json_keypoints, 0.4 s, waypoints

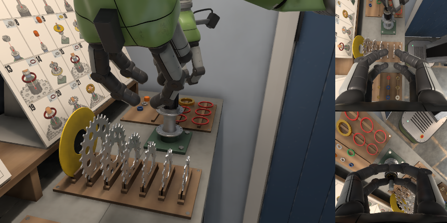R 501 -84 120, -6 -5 -100, -64 77 0, 0, tips 18 -9 127, 18 4 126, -18 13 130, -18 -13 130. L 497 129 190, 0 -53 -85, -100 0 0, 12, tips 18 14 147, 18 -14 146, -18 -14 146, -18 14 146. Base. Camera 397 435 300, 22 -89 -41, -97 -24 2
{"right": {"points": [507.9, -78.0, 240.0, 507.4, -92.0, 120.4, 494.5, -76.7, 120.3], "thumb": [18.4, -9.3, 127.3], "index": [18.4, 3.5, 125.9], "middle": [-18.4, 12.9, 130.4], "ring": [-18.4, -13.2, 130.3]}, "left": {"points": [496.9, 192.9, 291.3, 481.2, 128.8, 189.7, 513.6, 129.0, 189.8], "thumb": [18.4, 14.3, 146.5], "index": [18.4, -14.0, 146.3], "middle": [-18.4, -14.1, 146.3], "ring": [-18.4, 14.1, 146.3]}, "base": [0.0, 0.0, 0.000]}

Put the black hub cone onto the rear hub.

{"right": {"points": [507.1, -70.6, 239.2, 494.3, -80.2, 119.7, 500.0, -56.6, 119.7], "thumb": [18.4, -12.1, 128.4], "index": [18.4, 6.6, 127.6], "middle": [-18.4, 6.3, 127.5], "ring": [-18.4, -6.3, 127.3]}, "left": {"points": [497.0, 193.1, 291.2, 481.3, 129.0, 189.7, 513.6, 129.2, 189.7], "thumb": [18.4, 14.2, 146.5], "index": [18.4, -14.2, 146.4], "middle": [-18.4, -14.3, 146.4], "ring": [-18.4, 14.2, 146.4]}, "base": [0.1, 0.2, 0.000]}
